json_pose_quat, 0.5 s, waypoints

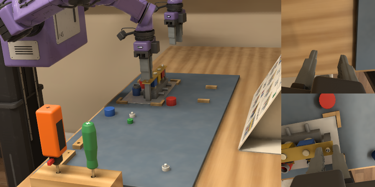R 412 -31 108, 0 0 -100, -6 -100 0, 18. L 429 384 128, 0 0 -100, -34 -94 1, 40. Base. Camera 807 -1419 558, -27 90 -34, 96 27 -7
{"right": {"position": [0.412, -0.031, 0.108], "rotation": [0.000, 1.000, -0.028, -0.001], "gripper": 0.018}, "left": {"position": [0.429, 0.384, 0.128], "rotation": [0.003, 0.985, -0.172, -0.001], "gripper": 0.040}, "base": [0.000, 0.000, 0.000]}

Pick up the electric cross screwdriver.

{"right": {"position": [0.397, -0.195, 0.187], "rotation": [-0.001, 1.000, -0.028, 0.001], "gripper": 0.070}}
